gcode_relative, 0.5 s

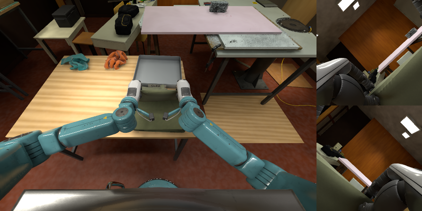R 545 -98 904, 63 0 -77, 77 -1 63, 4, tips 14 31 124, 21 49 125, 9 52 127. L 544 90 903, 63 -1 -77, -77 1 -63, 2, tips 15 -35 124, 21 -52 125, 4 -52 126. Base. Head 0 55. Camera 140 0 1352, 57 0 -82, 0 -100 0

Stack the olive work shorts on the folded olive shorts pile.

T1 G91 G1 X-37.2 Y0.7 Z-29.2 A-0.1 B-3.1 C-0.1 S0.0
T2 G91 G1 X-37.6 Y0.6 Z-28.9 A0.3 B-3.1 C-0.1 S0.0
